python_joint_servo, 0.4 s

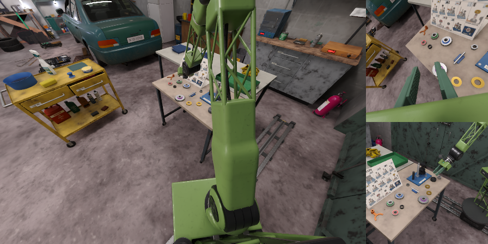R joints -5 33 115 -20 -19 -152, 937 97 287, 75 17 -64, 6 -98 -19, 35. Torso joints 676. Base. Camera 17 186 793, 64 -7 -76, -11 -99 0
arm.servo_j([-0.080, 0.578, 2.006, -0.346, -0.328, -2.650])
arm.gripper.move(0.035)
torso.move(0.676)
base.move(0.000, 0.000, 0.000)

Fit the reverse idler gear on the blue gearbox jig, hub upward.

arm.servo_j([-0.037, 0.579, 2.088, -0.297, -0.345, -2.248])
